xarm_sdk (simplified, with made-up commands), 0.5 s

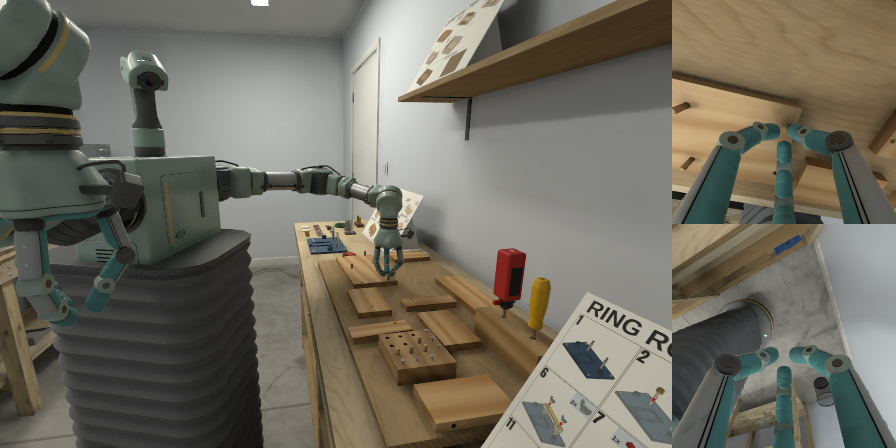R 252 -418 315, 0 0 -100, -59 -81 0, 16, tips 0 -16 147, 14 8 146, -14 8 146. L 555 357 67, 0 0 -100, 91 -42 0, 12, tips 0 14 147, 12 -7 146, -13 -7 147. Base. Camera 558 -668 462, -16 96 -22, 99 17 -1
right.set_servo_cartesian([251.7, -418.5, 314.9, 180.0, 0.0, -36.3])
right.set_gripper_position(94)
right.move_thumb(0.0, -15.8, 146.7)
right.move_index(13.7, 7.7, 146.3)
right.move_middle(-13.7, 8.2, 146.1)
left.set_servo_cartesian([554.6, 357.0, 67.4, 180.0, 0.1, 65.4])
left.set_gripper_position(74)
left.move_thumb(0.0, 14.1, 146.5)
left.move_index(12.2, -6.8, 146.4)
left.move_middle(-12.5, -7.1, 146.5)
base.move(0.0, 0.0, 0.0)

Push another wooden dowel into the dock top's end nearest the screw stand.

right.set_servo_cartesian([251.8, -418.5, 314.9, 179.9, 0.0, -36.3])
right.set_gripper_position(95)
right.move_thumb(0.0, -15.8, 146.4)
right.move_index(14.1, 7.5, 146.2)
right.move_middle(-14.0, 8.4, 146.2)
left.set_servo_cartesian([558.6, 352.7, 86.6, 180.0, 0.1, 65.4])
left.set_gripper_position(86)
left.move_thumb(0.0, 14.3, 146.3)
left.move_index(13.1, -7.1, 146.4)
left.move_middle(-13.5, -7.7, 146.6)
